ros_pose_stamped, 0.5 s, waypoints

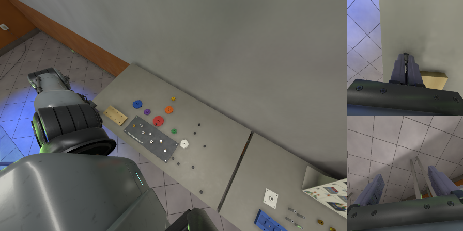R 20 -440 95, 0 0 -100, 0 100 0, 94. L -108 732 35, 0 0 -100, 97 26 0, 9. Base. Head 54 69. Camera 193 45 928, 21 29 -93, 81 -59 0
right_pose: {position: {x: 0.0200, y: -0.4405, z: 0.0953}, orientation: {x: 0.000, y: -1.000, z: 0.000, w: 0.000}}
right_gripper: {position: 0.0940}
left_pose: {position: {x: -0.1083, y: 0.7318, z: 0.0352}, orientation: {x: 0.608, y: 0.794, z: 0.000, w: 0.001}}
left_gripper: {position: 0.0087}
base: {forward: 0.0000, left: 0.0000, turn_left: 0.000}
head: {pan: 0.944, tilt: 1.201}

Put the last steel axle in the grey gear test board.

right_pose: {position: {x: 0.0202, y: -0.4403, z: 0.0951}, orientation: {x: 0.000, y: -1.000, z: 0.000, w: 0.000}}
left_pose: {position: {x: -0.0746, y: 0.6826, z: 0.0695}, orientation: {x: 0.608, y: 0.794, z: 0.000, w: 0.001}}
left_gripper: {position: 0.0000}
base: {forward: 0.0001, left: 0.0001, turn_left: 0.000}
head: {pan: 0.941, tilt: 1.201}
